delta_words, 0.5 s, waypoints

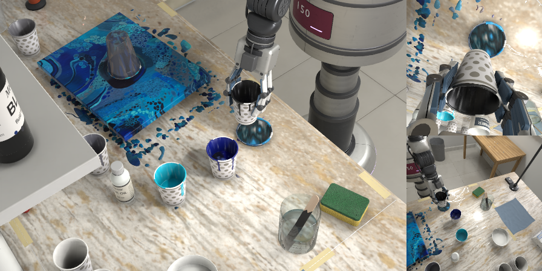R 39 999 917, -21 94 -26, 85 4 -53, 63. Camera 1133, -5 77 63, 100 6 0

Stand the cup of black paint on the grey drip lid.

R right 19 down 28 away 11 tipnear 2 cw 6 tipright 1 close 5
